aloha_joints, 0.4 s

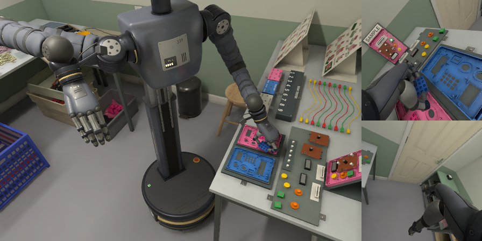R joints 53 124 -32 139 104 -58 31, 330 -370 1266, 0 0 -100, 100 0 0, 96, tips 15 -12 123, 21 106 124, 4 106 125, -13 107 122, -28 104 102. L joints -8 31 -19 115 4 -70 43, 421 249 851, -5 -2 -100, -98 -20 6, 27, tips 16 -18 107, 16 -76 108, 6 -44 71, -10 -40 63, -22 -40 56. Torso joints 826. Base. Camera 900 -399 1740, -65 33 -68, 51 86 -7
[-0.138, 0.533, -0.333, 2.013, 0.068, -1.216, 0.751, 0.28, 0.016, -0.018, 0.107, 0.016, -0.076, 0.108, 0.006, -0.044, 0.071, -0.010, -0.040, 0.063, -0.022, -0.040, 0.056, 0.923, 2.167, -0.557, 2.431, 1.820, -1.010, 0.538, 1.00, 0.015, -0.012, 0.123, 0.021, 0.106, 0.124, 0.004, 0.106, 0.125, -0.013, 0.107, 0.122, -0.028, 0.104, 0.102, 0.826, 0.000, 0.000, 0.000]

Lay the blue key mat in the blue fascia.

[-0.085, 0.268, -0.412, 1.966, -0.257, -1.441, 0.966, 0.26, 0.016, -0.019, 0.106, 0.016, -0.075, 0.107, 0.006, -0.044, 0.070, -0.010, -0.040, 0.063, -0.021, -0.040, 0.056, 0.923, 2.167, -0.557, 2.431, 1.820, -1.010, 0.538, 1.00, 0.015, -0.012, 0.123, 0.021, 0.106, 0.124, 0.004, 0.106, 0.125, -0.013, 0.107, 0.122, -0.028, 0.104, 0.102, 0.826, 0.000, 0.000, 0.000]
